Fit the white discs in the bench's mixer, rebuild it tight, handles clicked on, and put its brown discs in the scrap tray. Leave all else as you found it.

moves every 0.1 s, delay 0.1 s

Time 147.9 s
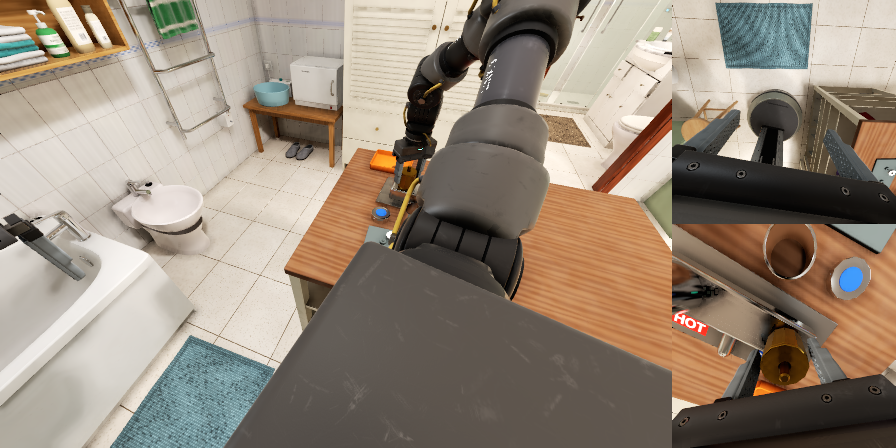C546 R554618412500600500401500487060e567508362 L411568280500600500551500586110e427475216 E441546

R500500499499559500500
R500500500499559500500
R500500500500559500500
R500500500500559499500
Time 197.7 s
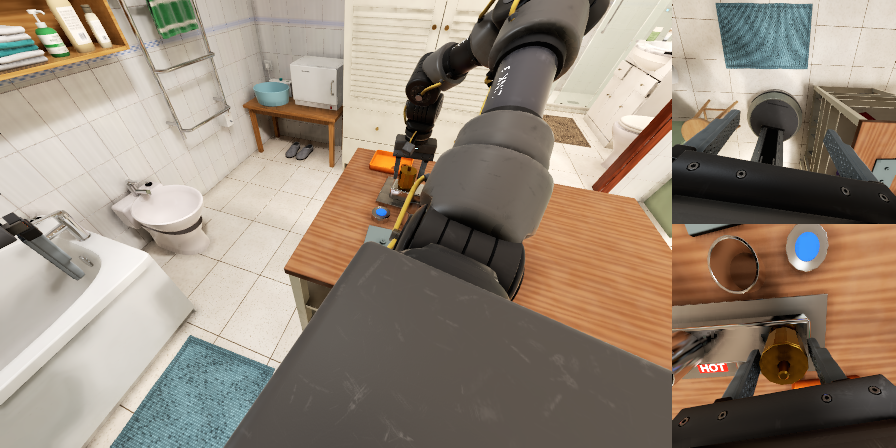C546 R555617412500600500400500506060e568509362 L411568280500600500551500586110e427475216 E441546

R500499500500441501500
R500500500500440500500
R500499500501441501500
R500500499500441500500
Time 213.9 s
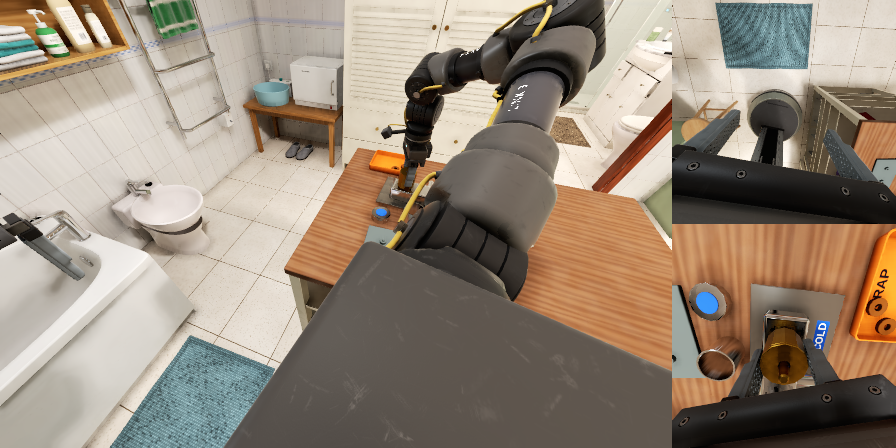C546 R554618412500600500525500597050e580521361 L411568280500600500551500586110e427475216 E441546

R500499500499556500500
R500499500499552500500
R500499500500545500500
R500499500500537500500
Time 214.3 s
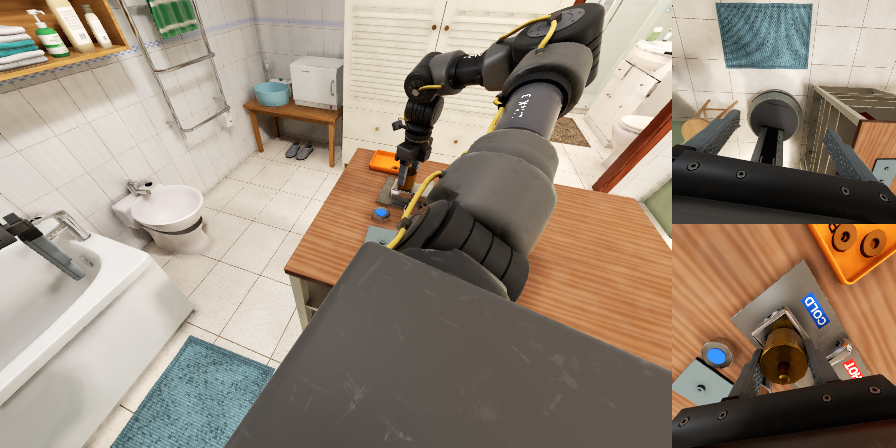C546 R554618412500600500582500558050e582526362 L411568280500600500551500586110e427475216 E441546

R500499500500530500500
R500499500500524500500
R500499500500518500500
R500499500500512500500
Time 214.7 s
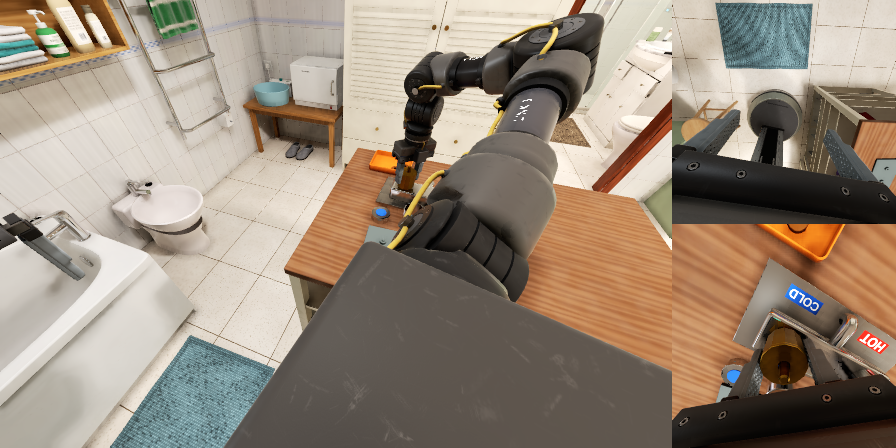C546 R554618412500600500596500528051e583528362 L411568280500600500551500586110e427475216 E441546

hold
R500499499500503500500
hold
hold
R500499499500502500527
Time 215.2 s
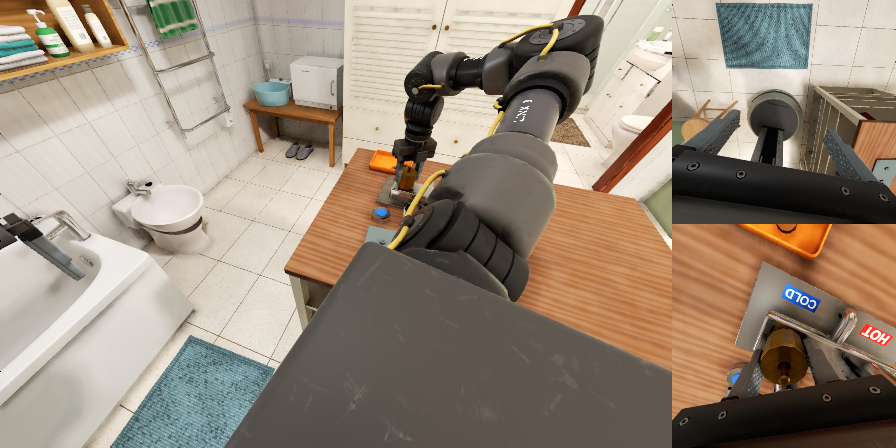C546 R554618412500600500597500524051e583528362 L411568280500600500551500586110e427475216 E441546

hold
hold
hold
R500500498
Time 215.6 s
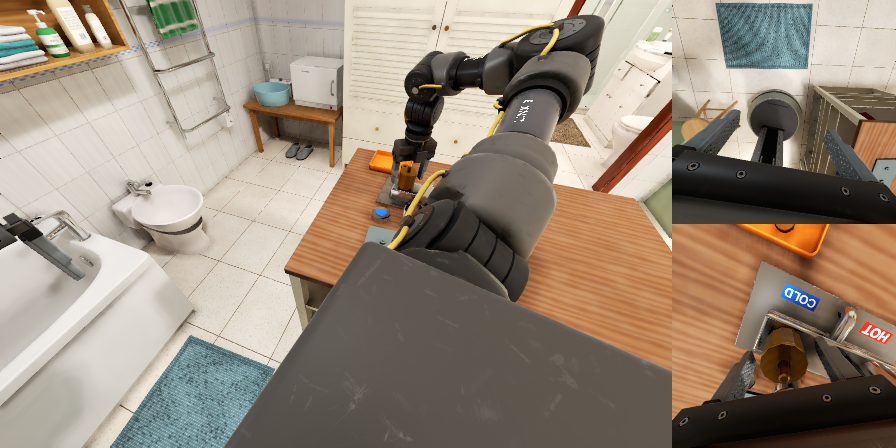C546 R555618412500600500597500522078e583528362 L411568280500600500551500586110e427475216 E441546

R500497490
R501494479
R502494465
R503498454
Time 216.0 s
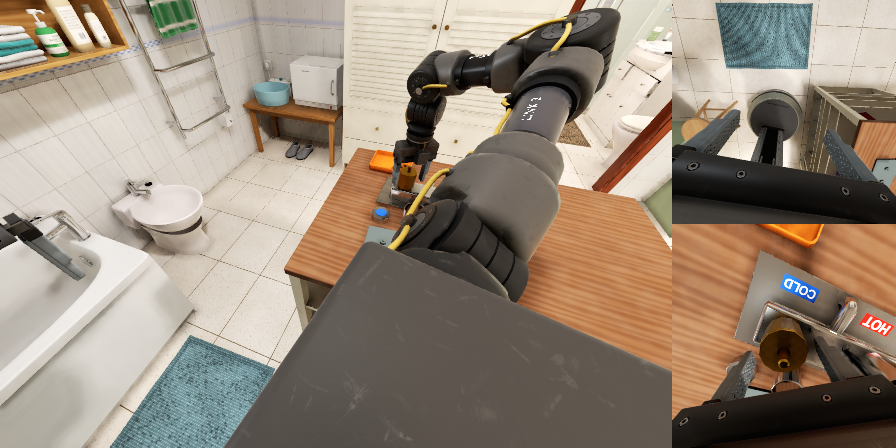C546 R555617405500600500597500522078e587524357 L411568280500600500551500586110e427475216 E441546

R503502450
R503506452
R502509462
R501509474
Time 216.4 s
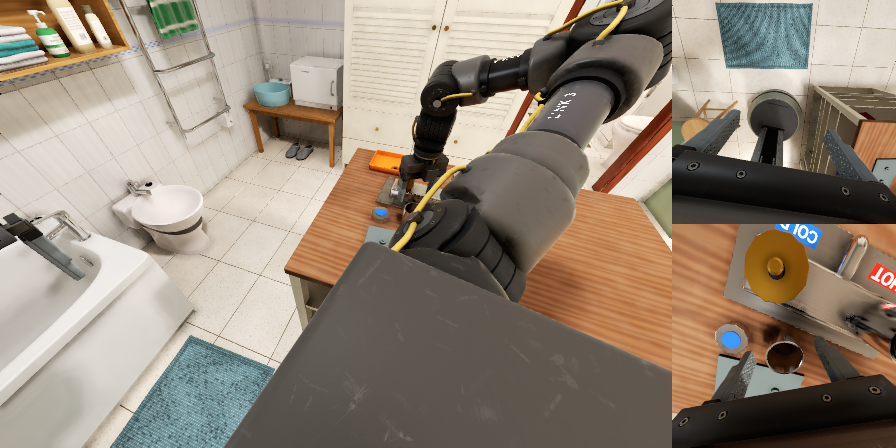C546 R556619387500600501597500522078e594520348 L411568280500600500551500586110e427475216 E441546

R500506487
hold
hold
hold
hold
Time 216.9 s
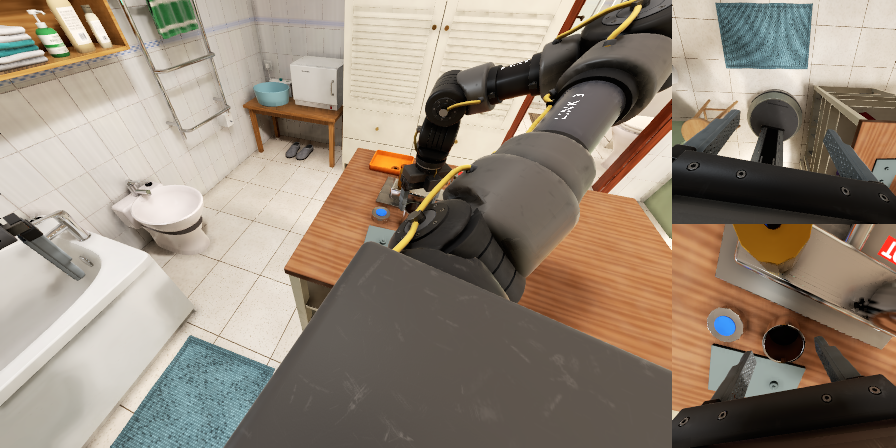C546 R556620384500600500597500522078e595520347 L411568280500600500551500586110e427475216 E441546

R500509501
R500519502
R500525502
R500523501
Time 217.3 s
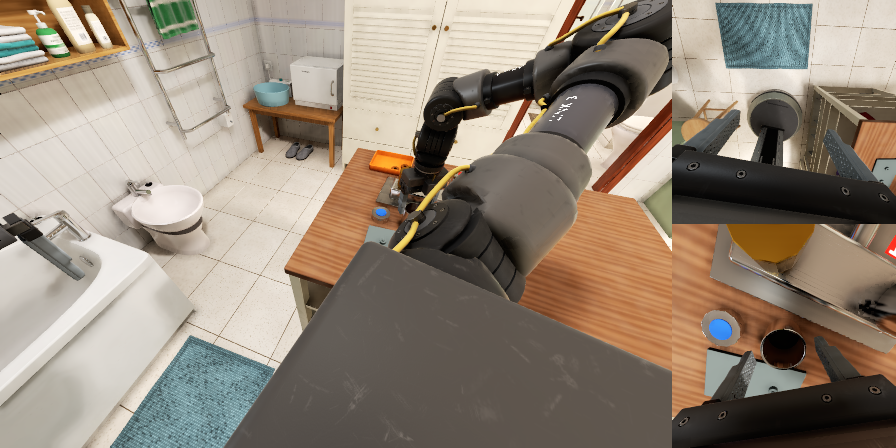C546 R556626384500600500597500522078e594523350 L411568280500600500551500586110e427475216 E441546

R500514500
hold
R500500499
hold
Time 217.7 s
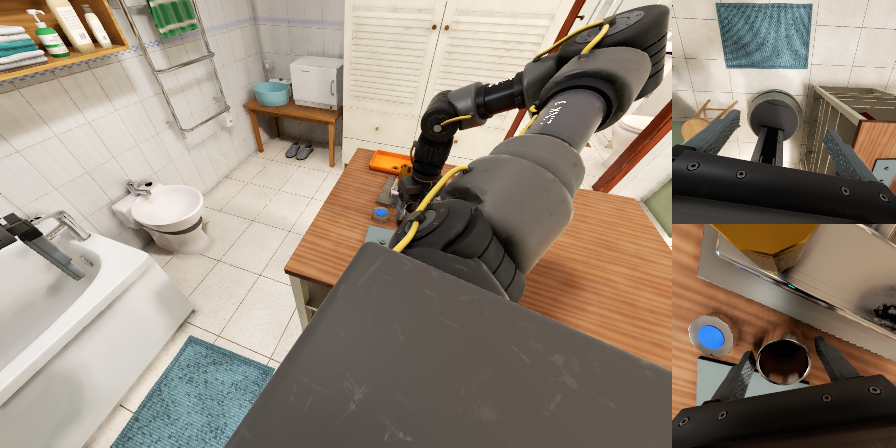C546 R556630384500600500597500522078e594525351 L411568280500600500551500586110e427475216 E441546

hold
R500499500500500500460
R500499500500500500460
R500499500500500500460
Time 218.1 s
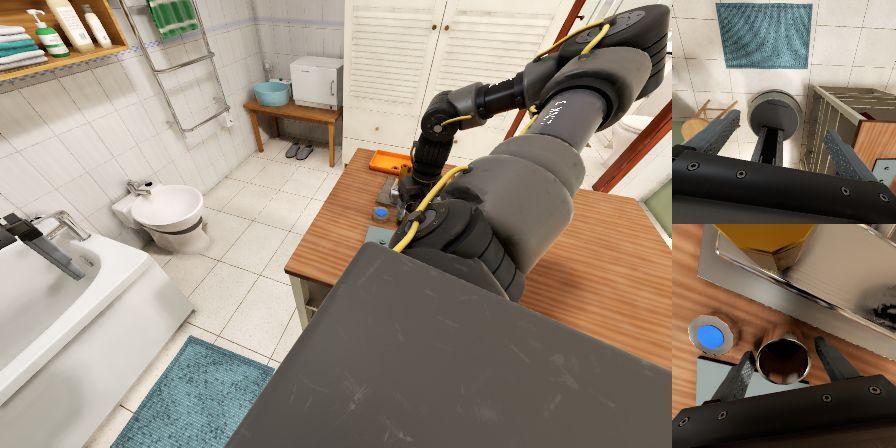C546 R556630384500600500597500522075e594525351 L411568280500600500551500586110e427475216 E441546

R500500500500500500460
R500500500500500500460
R500500500500500500490
R500493500500500500490
R500481500500500500490
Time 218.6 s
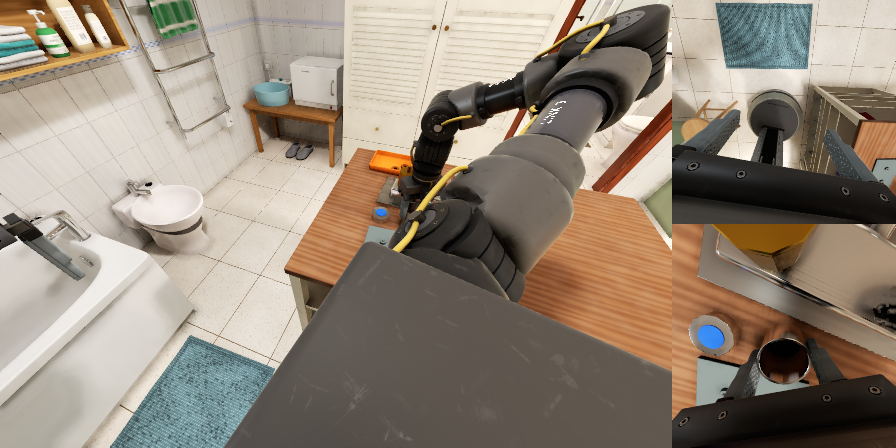C546 R556630384500600500597500522057e594524351 L411568280500600500551500586110e427475216 E441546

R500465501
R499453502
R499448506
R499447511
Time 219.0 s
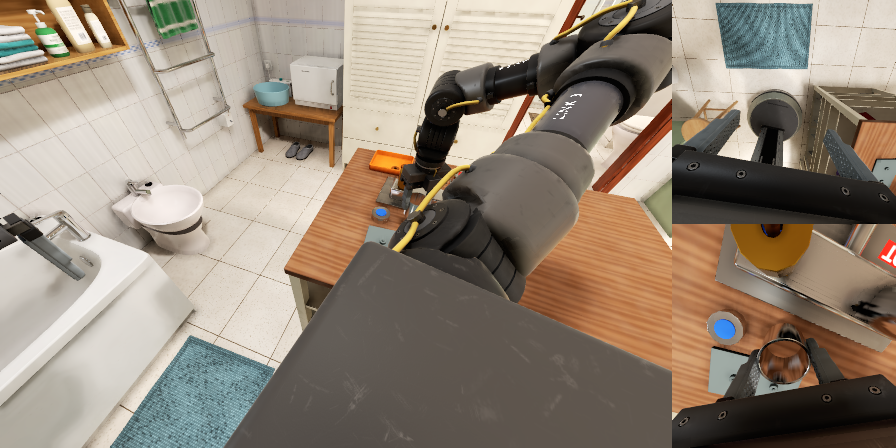C546 R556615385500600501597500522057e595516345 L411568280500600500551500586110e427475216 E441546

R499450519
R499454526e482475501
R498462535e473474509
R497473542e468482518
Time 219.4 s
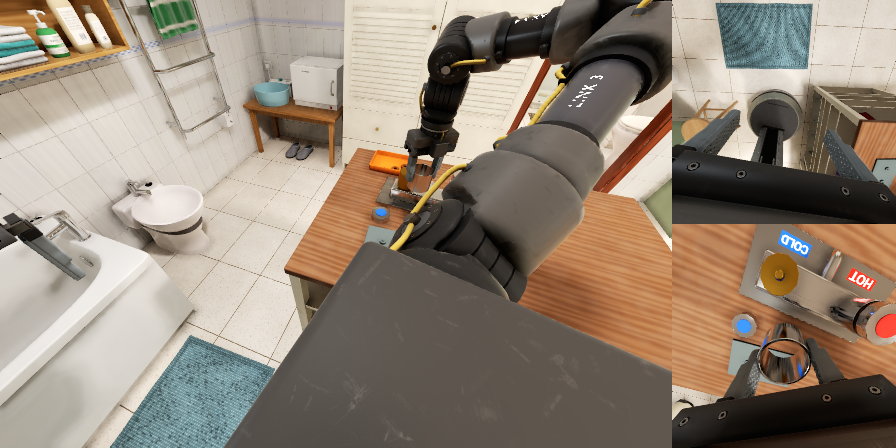C546 R556596393500600500597500522057e588507345 L411568280500600500551500586110e427475216 E441546

R497491545500499500500
R497511543
R499526532
R500531517
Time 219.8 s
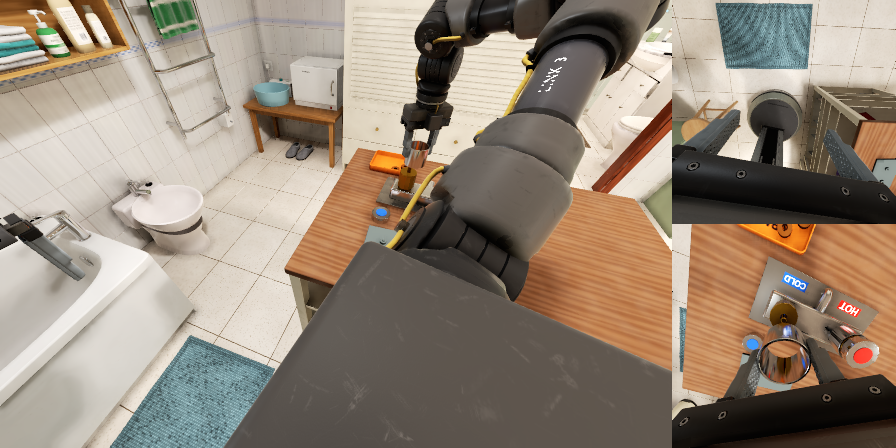C546 R555594410500600499597500523057e578509356 L411568280500600500551500586110e427475216 E441546

R500524505
R500512499
hold
hold
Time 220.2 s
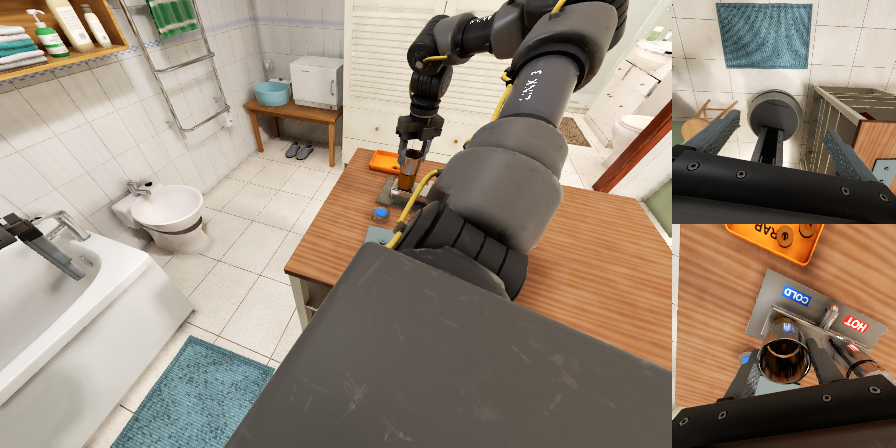C546 R554602412500600500597500523057e578513358 L411568280500600500551500586110e427475216 E441546

hold
R500503500
R500504500
R499504499
